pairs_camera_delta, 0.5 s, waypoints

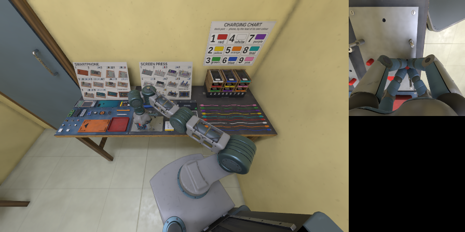R -198 72 800, 0 61 79, -70 56 -43, 6, tips 0 -12 157, 13 0 157, 0 13 158, -12 0 156. Base. Head -27 52. Camera 716, 0 -62 -79

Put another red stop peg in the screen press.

position x=+3 y=-1 z=+1 rotation rx=-0.1 ry=+0.1 rz=+0.0 grip=-6 thumb thumb_x=+0 thumb_y=+9 thumb_z=-4 index index_x=-13 index_y=+0 index_z=-7 middle middle_x=+1 middle_y=-14 middle_z=-7 ring ring_x=+10 ring_y=+0 ring_z=-5 | base forward=+0 left=+0 turn_left=+0.0
